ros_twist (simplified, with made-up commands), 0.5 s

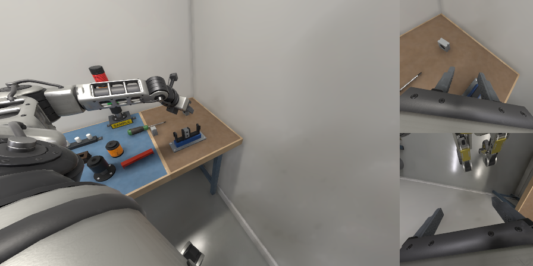R 236 -155 327, 0 0 -100, 0 100 0, 110. L 505 405 141, 69 8 -72, 11 -99 0, 52. Base. Head 35 42. Camera 108 48 469, 61 43 -67, 57 -82 0

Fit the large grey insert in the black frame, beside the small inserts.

right_twist: {linear: {x: 0.000, y: 0.000, z: 0.000}, angular: {x: 0.00, y: 0.00, z: 0.00}}
right_gripper: {position: 0.110}
left_twist: {linear: {x: 0.133, y: 0.101, z: -0.016}, angular: {x: 0.02, y: -0.05, z: 1.11}}
left_gripper: {position: 0.052}
cmd_vel: {linear: {x: 0.000, y: 0.000}, angular: {z: 0.000}}
head: {pan: 0.00, tilt: 0.00}
